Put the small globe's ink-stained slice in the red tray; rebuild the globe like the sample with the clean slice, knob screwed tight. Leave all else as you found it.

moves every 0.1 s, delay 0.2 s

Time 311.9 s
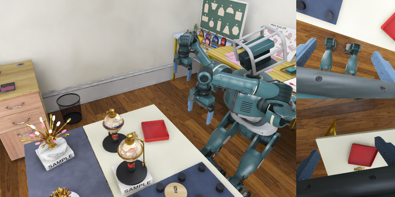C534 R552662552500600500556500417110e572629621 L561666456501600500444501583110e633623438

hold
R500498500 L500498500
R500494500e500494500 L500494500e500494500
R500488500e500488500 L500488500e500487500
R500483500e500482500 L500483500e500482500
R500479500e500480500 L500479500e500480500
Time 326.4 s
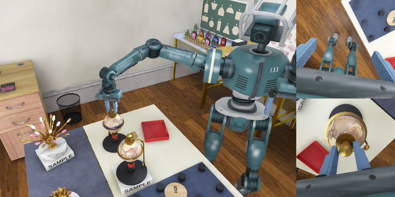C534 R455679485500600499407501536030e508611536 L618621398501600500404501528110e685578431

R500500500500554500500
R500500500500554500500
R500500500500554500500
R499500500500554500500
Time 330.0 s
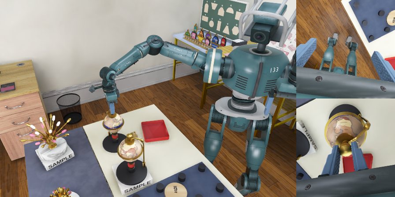C534 R455678485500600499457501590023e509606534 L618621398501600500404501528110e685578431

R500500500500446500500
R500500500500446500500
R500500500500446500500
R500500500500446500500
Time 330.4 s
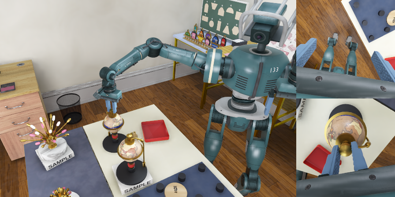C534 R455678485500600499405501530023e508610536 L618621398501600500404501528110e685578431

R500500500500446500500
R500500500500446500500
R500500500500446500500
R500500500500446500500
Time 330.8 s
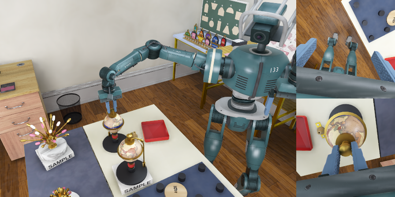C534 R454678485500600499409500459023e508613537 L618621398501600500404501528110e685578431

R500500500500446500500
R501500500500446500500
R501500500500446500500
R501500500500446500500
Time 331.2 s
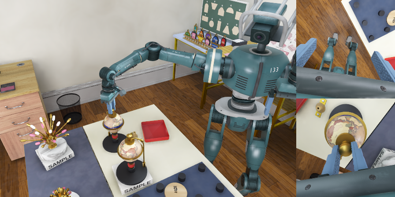C534 R454678485500600499478499403023e508616538 L618621398501600500404501528110e685578431

R500500500500450500500
R500500500500469500500
R501500500500489500500
hold
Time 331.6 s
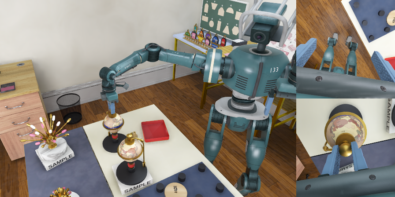C534 R454678485500600499550499413023e507618538 L618621398501600500404501528110e685578431

hold
R500500500500500500510
R500500500500500500507
hold
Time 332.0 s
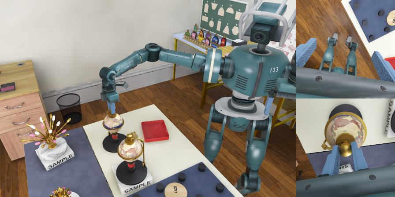C534 R454678485500600499554499416023e507618538 L618621398501600500404501528110e685578431

hold
R500500500500504500500
R500500500500523500500
R500500500500544500500
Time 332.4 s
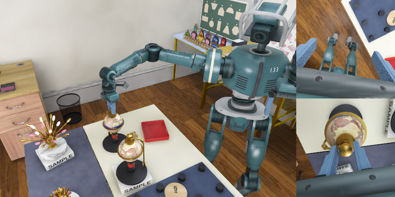C534 R454678485500600499554499416030e507618538 L619621398501600500404501528110e685578431

R500500500500553500500
R500500500500554500500
R500500500500554500500
R500500500500554500500
